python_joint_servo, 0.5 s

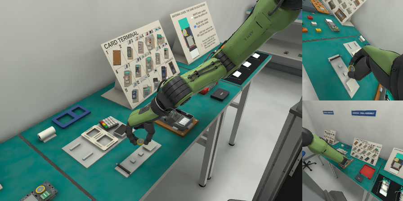R joints -13 33 115 -81 63, 396 -373 895, 0 0 -100, 66 -75 0, 18, tips 15 29 124, 24 63 125, 6 63 125, -10 42 58. Torso joints 815. Base. Camera 713 89 1443, -51 -65 -57, -79 61 0
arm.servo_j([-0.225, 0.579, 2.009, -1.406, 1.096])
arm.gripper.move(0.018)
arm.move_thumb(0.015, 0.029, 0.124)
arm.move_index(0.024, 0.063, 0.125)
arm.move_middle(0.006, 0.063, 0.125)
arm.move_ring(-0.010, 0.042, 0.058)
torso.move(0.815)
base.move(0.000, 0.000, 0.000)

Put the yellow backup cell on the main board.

arm.servo_j([-0.225, 0.577, 2.005, -1.402, 1.095])
arm.gripper.move(0.004)
arm.move_thumb(0.016, 0.035, 0.123)
arm.move_index(0.024, 0.060, 0.125)
arm.move_middle(0.006, 0.061, 0.124)
arm.move_ring(-0.010, 0.042, 0.059)
torso.move(0.873)
